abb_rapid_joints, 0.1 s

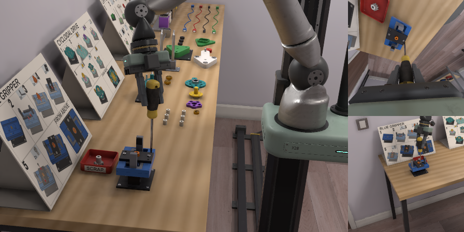R joints 74 24 12 94 21 66 -103, 336 -429 235, 35 22 -91, -51 86 1, 33. Torso joints 492. Camera 1626 -270 765, -91 -7 -40, -10 99 4
MoveAbsJ [74.3,24.4,11.8,93.9,21.1,66.0,-103.4], vmax, fine, tool0;
g_MoveTo 32.6;
Set_torso [492.2];

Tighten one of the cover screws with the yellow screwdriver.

MoveAbsJ [74.5,25.2,11.7,93.9,21.1,65.0,-104.0], vmax, fine, tool0;
g_MoveTo 23.0;
